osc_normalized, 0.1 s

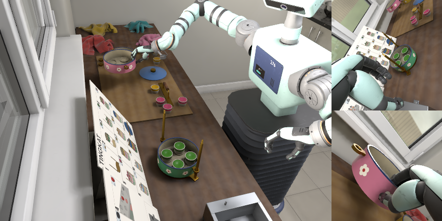R 572 -392 158, 37 -15 -92, 86 -33 40, 0, tips 15 42 100, 18 51 106, 4 53 105. L 316 398 274, 6 -6 -100, -70 71 -8, 38, tips 13 -14 104, 18 -65 105, 4 -65 105. Base. Camera 781 778 796, -24 -74 -62, -96 27 5

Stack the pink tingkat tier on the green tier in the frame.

[-0.028, 0.137, 0.049, -0.005, 0.000, 0.026, 1.00, 0.000, 0.000, 0.000, 0.000, 0.000, 0.000, 0.000, 0.000, 0.000, 0.000, 0.000, 0.000, 0.000, 0.000, 0.000, 0.06, 0.000, 0.000, 0.000, 0.000, 0.000, 0.000, 0.000, 0.000, 0.000, 0.000, 0.000, 0.000]
